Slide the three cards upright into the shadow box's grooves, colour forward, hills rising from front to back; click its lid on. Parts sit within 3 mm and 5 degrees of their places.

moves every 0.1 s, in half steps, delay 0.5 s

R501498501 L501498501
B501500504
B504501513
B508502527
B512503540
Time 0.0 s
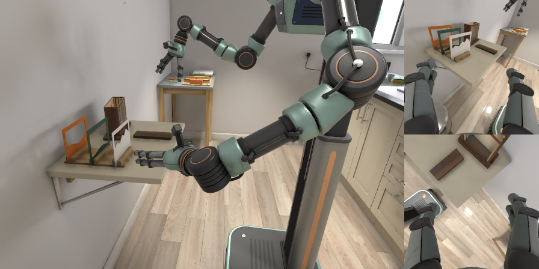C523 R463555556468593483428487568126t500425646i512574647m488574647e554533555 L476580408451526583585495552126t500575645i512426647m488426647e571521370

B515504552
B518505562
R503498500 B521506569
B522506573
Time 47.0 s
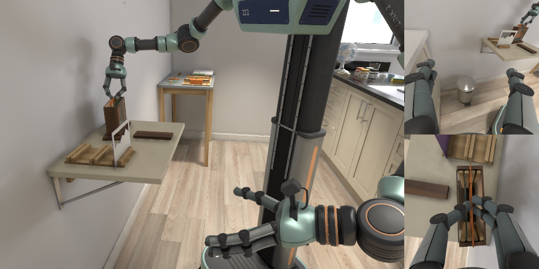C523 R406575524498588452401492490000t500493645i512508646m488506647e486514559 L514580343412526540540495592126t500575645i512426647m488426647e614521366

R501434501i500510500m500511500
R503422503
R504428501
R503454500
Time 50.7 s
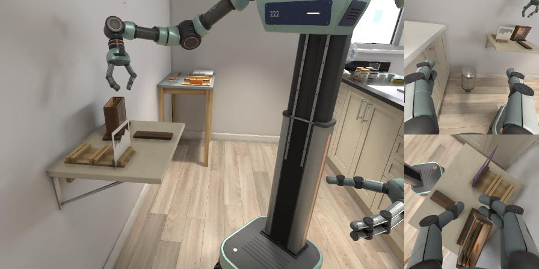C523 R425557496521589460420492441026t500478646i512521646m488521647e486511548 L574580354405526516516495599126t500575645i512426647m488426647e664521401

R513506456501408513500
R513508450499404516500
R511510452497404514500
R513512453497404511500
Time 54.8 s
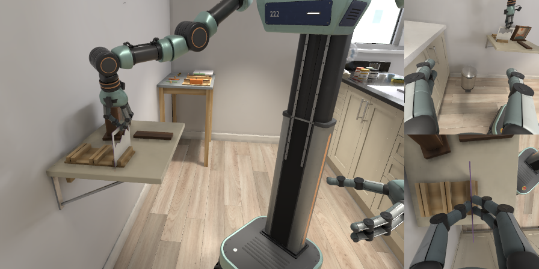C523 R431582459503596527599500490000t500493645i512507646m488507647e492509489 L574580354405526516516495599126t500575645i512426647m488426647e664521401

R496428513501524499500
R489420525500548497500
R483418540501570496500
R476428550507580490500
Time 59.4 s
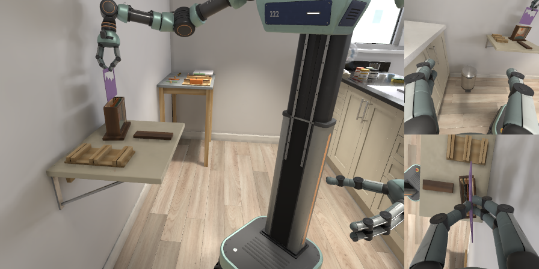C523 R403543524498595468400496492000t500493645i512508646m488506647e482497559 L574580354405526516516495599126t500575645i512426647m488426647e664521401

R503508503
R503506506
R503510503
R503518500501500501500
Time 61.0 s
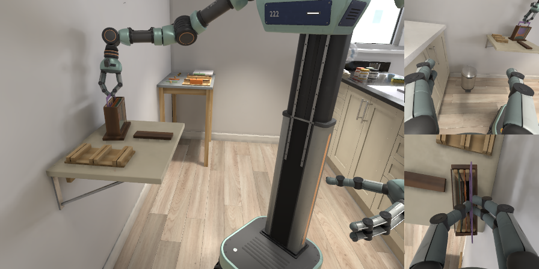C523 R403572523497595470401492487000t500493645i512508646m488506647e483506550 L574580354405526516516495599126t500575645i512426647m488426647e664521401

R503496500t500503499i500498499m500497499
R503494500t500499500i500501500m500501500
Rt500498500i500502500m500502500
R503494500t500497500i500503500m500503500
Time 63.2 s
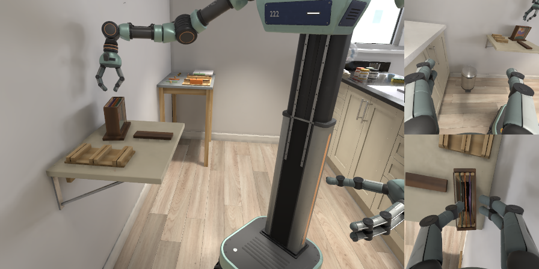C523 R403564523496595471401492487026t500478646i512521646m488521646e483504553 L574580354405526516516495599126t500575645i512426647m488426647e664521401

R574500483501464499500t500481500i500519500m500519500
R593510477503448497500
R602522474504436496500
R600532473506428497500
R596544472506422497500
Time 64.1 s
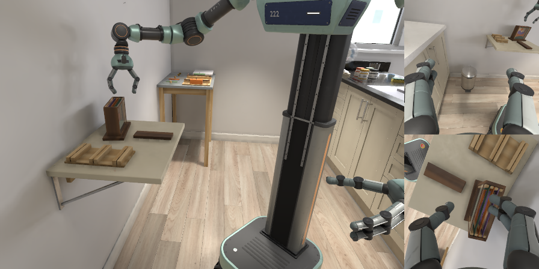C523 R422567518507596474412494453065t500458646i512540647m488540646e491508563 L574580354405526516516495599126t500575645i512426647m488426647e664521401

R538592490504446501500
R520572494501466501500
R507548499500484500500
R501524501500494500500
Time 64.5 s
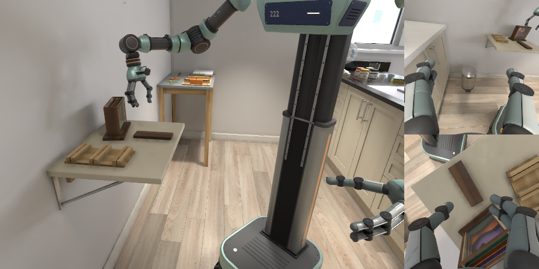C523 R440578513519597486452497413066t500457646i512541647m488541646e498517560 L574580354405526516516495599126t500575645i512426647m488426647e664521401

hold
hold
R501498501
hold
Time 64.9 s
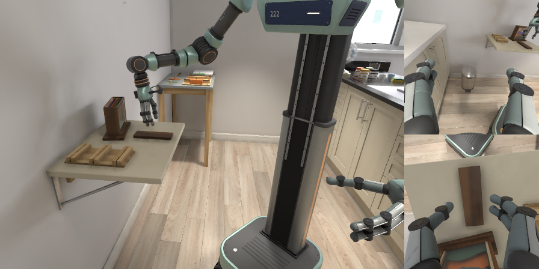C523 R449596511522597497488500401066t500457646i512541647m488541646e505526550 L574580354405526516516495599126t500575645i512426647m488426647e664521401

hold
hold
hold
R500500500
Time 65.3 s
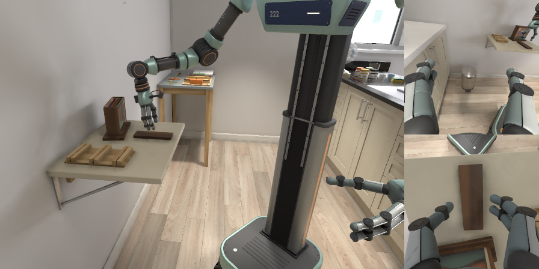C523 R449600511523597498491500400067t500457646i512541647m488541646e505527548 L574580354405526516516495599126t500575645i512426647m488426647e664521401

hold
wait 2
R500514503
R499530504
R500542503
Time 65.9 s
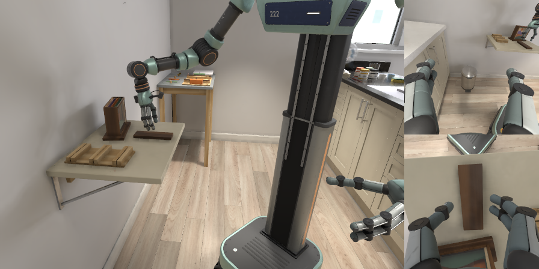C523 R449600510523597498491500400066t500457646i512541647m488541646e505527548 L574580354405526516516495599126t500575645i512426647m488426647e664521401

R500546503
R501538501
R500522500
R501510501
hold
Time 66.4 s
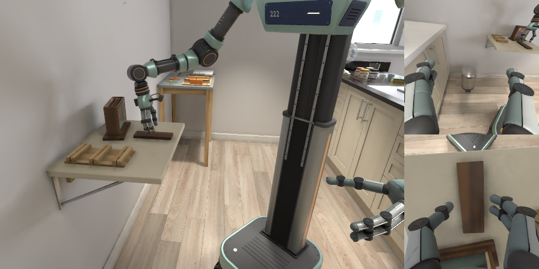C523 R449604511523597498491500400067t500457646i512541647m488541646e505528546 L574580354405526516516495599126t500575645i512426647m488426647e664521401

hold
hold
hold
Rt500505500i500495500m500495500
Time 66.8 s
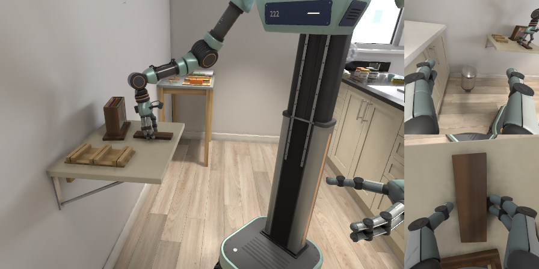C523 R449611511523597498491500400067t500457646i512541647m488541646e505529542 L574580354405526516516495599126t500575645i512426647m488426647e664521401

R501500501
Rt500505500i500495500m500495500
Rt500505500i500495500m500495500
Rt500505500i500495500m500495500
Rt500505499i500495500m500495500
Rt500500499i500501500m500495500
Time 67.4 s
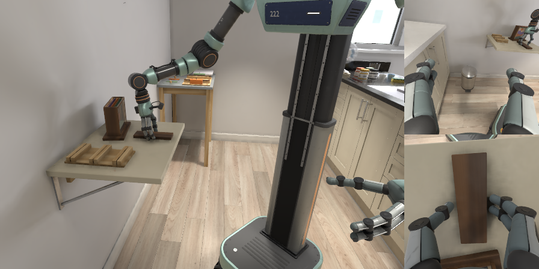C523 R449612511522597498491500400063t500459646i512539647m488540646e505529542 L574580354405526516516495599126t500575645i512426647m488426647e664521401

Ri500501500
R500498503t500507499i500495499
R500478503t500517497i500487498m500490499
R500454503501508501500t500525493i500481496m500484497
R494422506499534501500t500525493i500480496m500482496
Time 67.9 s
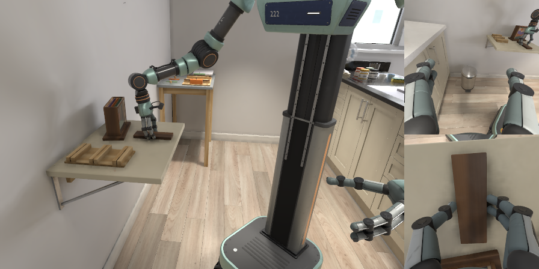C523 R449612510522597498491500400054t500464646i512535647m488536646e505529542 L574580354405526516516495599126t500575645i512426647m488426647e664521401

R489398508500560500500t500525493m500481496
R482392513500582500500
R473398516499594499500i500479495
R459406521499600499500
R443414525499600499500
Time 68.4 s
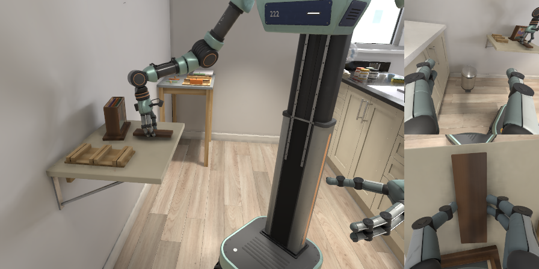C523 R449607511522598498489500401051t500466645i512534647m488534646e505529545 L574580354405526516516495599126t500575645i512426647m488426647e664521401

R429428531499596499500
R421444534497584500500
R435468528499554501500
R453484521500528500500
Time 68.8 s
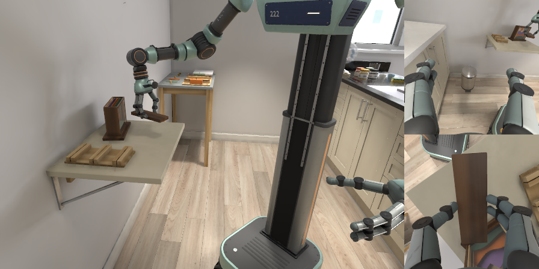C523 R444586513517598487438500422050t500467645i512534647m488534646e503520561 L574580354405526517516495599126t500575645i512426647m488426647e664521401

R477496511500510500500
hold
hold
hold
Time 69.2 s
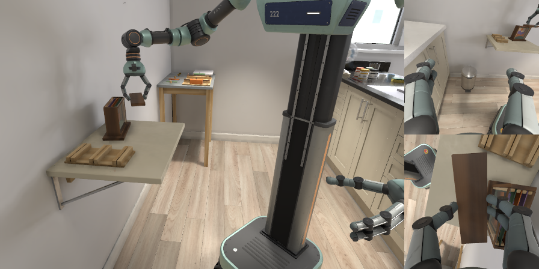C523 R430571518505597478403500478050t500467645i512534647m488534646e496507570 L574580354405526516516495599126t500575645i512426647m488426647e664521401

hold
hold
R487496501
R473494504
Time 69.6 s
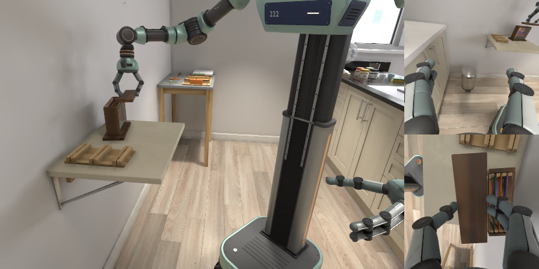C523 R423570521502597477400500491050t500467645i512534647m488534646e494506568 L574580354405526516516495599126t500575645i512426647m488426647e664521401

R456494507
R443498509500502503500
R439504510
R446514509
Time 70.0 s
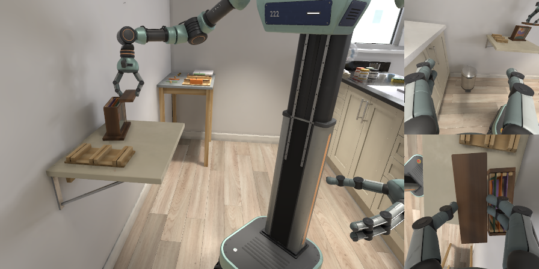C523 R423569521502597477400500491050t500467645i512534647m488534646e494506568 L574580354405526516516495599126t500575645i512426647m488426647e664521401

R466518506
R486520503
R497514503
R503508503
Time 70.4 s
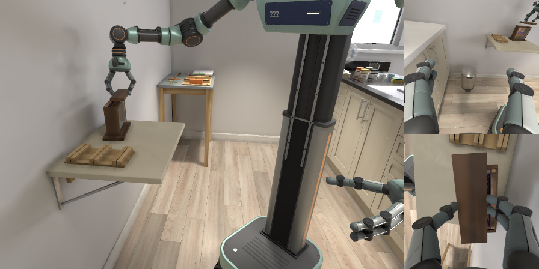C523 R412569523501597477400499491050t500467645i512534647m488534646e489508560 L574580354405526516516495599126t500575645i512426647m488426647e664521401

R501504501
R503506500
R501508499
R503510500
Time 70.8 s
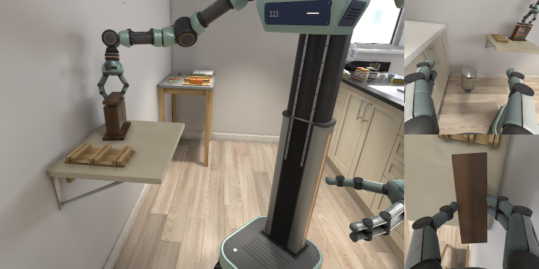C523 R406574524501597477400499491050t500467645i512534647m488534646e484507549 L574580354405526516516495599126t500575645i512426647m488426647e664521401

R504516501
R503522503
R501524501
R501526501
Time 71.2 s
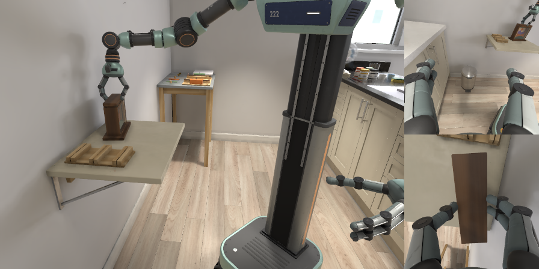C523 R406575524501597477400499491050t500467645i512534647m488534646e484507548 L574580354405526516516495599126t500575645i512426647m488426647e664521401

hold
hold
hold
hold
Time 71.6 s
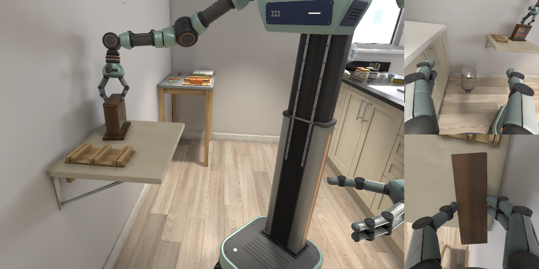C523 R406576524500597477400498491050t500467645i512534646m488534646e483507547 L575580354405525516516495599126t500575645i512426647m488426647e664521401

R503516503
R503510503
R501504501
R501496501
R503492503
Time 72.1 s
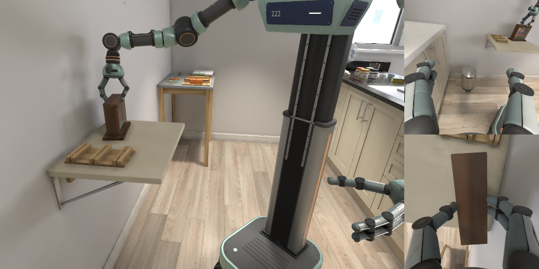C523 R406576524500597477400498491050t500467645i512534646m488534646e483507547 L575580354405525516516495599126t500575645i512426647m488426647e664521401

R501490501
R501488501
R500488500
hold
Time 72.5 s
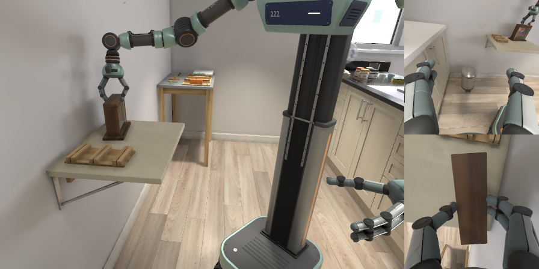C523 R406576524500597477400498491050t500467645i512534646m488534646e483507547 L574580354405526516516495599126t500575645i512426647m488426647e664521401

hold
hold
hold
hold
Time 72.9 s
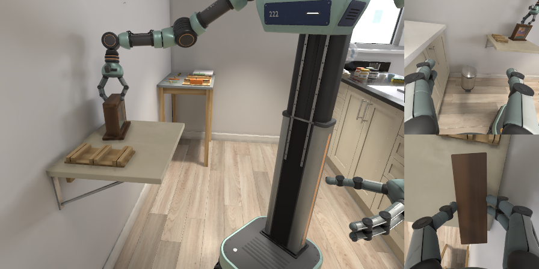C523 R405575524501597477400499491050t500467645i512534646m488534646e483507548 L574580354405526516516495599126t500575645i512426647m488426647e664521401

hold
hold
R506498500t500513497i500490498m500490498
R507504501t500501500i500499500m500499500
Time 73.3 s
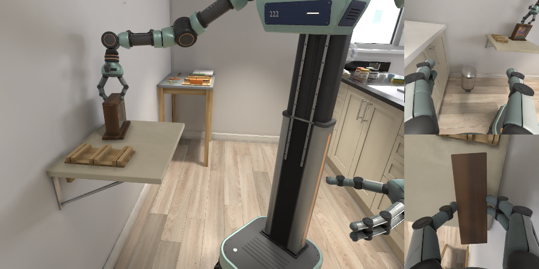C523 R405575524501597477400499491050t500467645i512534646m488534646e483507548 L574580354405526516516495599126t500575645i512426647m488426647e664521401

R507504501t500499500i500501500m500502500
R504500501t500498500i500503500m500503500
Rt500497500i500504500m500504500
R503496500t500491500i500508500m500507500
R504478501t500484500i500515500m500515500
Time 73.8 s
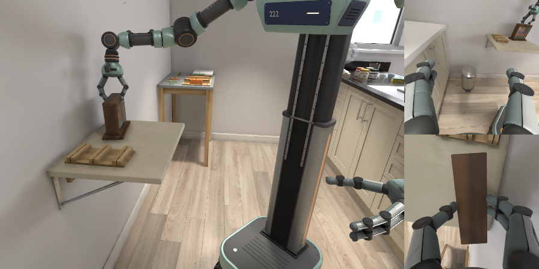C523 R405575524501597477400499491050t500466645i512534646m488534646e483507548 L574580354405526516516495599126t500575645i512426647m488426647e664521401

R506456500501500501500t500479500i500519500m500519500
R511440497504500507500t500485500
R521432493508500514500
R530438487511500523500
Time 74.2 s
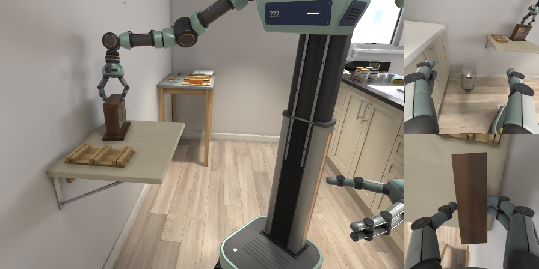C523 R406576524501597477400499491056t500464645i512537646m488537646e483507548 L574580354405526516516495599126t500575645i512426647m488426647e664521401

R537452483516500530500
R542462477518500533500
R544470476517498531500
R541478476514498528500
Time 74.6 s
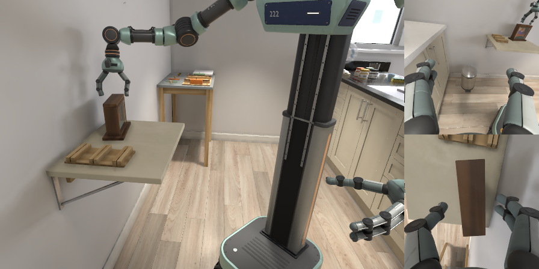C523 R406568523498598479400497491094t500444646i512555647m488555647e485507553 L574580354405526516516495599126t500575645i512426647m488426647e664521401

R534486480510500521500
R518494490504500510500
R506498500
hold
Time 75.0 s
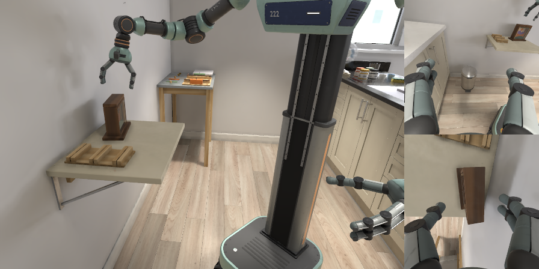C523 R413558520479597491403478490099t500442646i512558647m488558647e493505568 L574580354405526516516495599126t500575645i512426647m488426647e664521401

hold
hold
hold
hold
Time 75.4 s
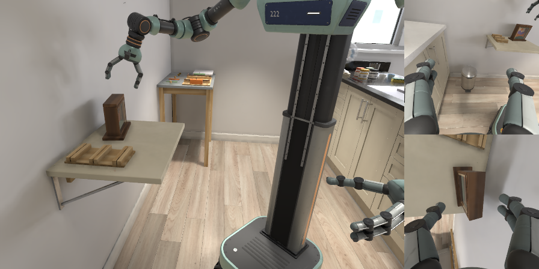C523 R419555516464593498408464487099t500441646i512558647m488558647e497504574 L574580354405526516516495599126t500575645i512426647m488426647e664521401

hold
hold
hold
hold
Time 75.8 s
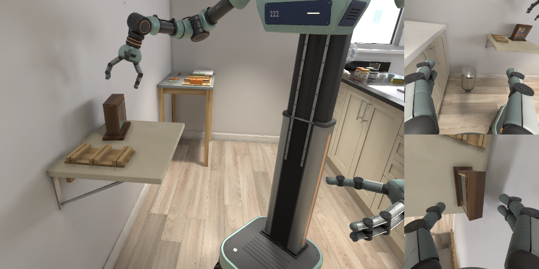C523 R419555516464593498408464487099t500441646i512558647m488558647e496503574 L574580354405526516516495599126t500575645i512426647m488426647e664521401

hold
hold
hold
hold
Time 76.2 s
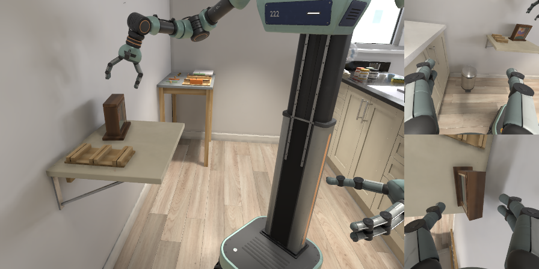C523 R419555516464593498408464487099t500441646i512558647m488558647e496503574 L574580354405526516516495599126t500575645i512426647m488426647e664521401

hold
hold
